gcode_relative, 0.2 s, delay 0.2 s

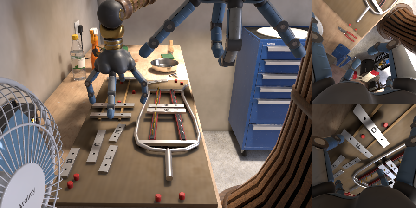R 678 64 89, -1 0 -100, -100 0 1, 153, tips 0 -86 179, 146 0 158, 0 86 179, -146 0 158. L 417 414 338, 0 0 -100, 0 -100 0, 36, tips 0 28 163, 146 0 158, 0 -28 163, -146 0 157. Base. Camera 534 932 499, 1 -90 -44, -100 -1 0

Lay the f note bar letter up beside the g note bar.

T1 G91 G1 X6.5 Y0.0 Z-4.8 A0.0 B0.0 C0.0 S153.3
T2 G91 G1 X0.0 Y0.0 Z0.0 A0.0 B0.0 C0.0 S36.1
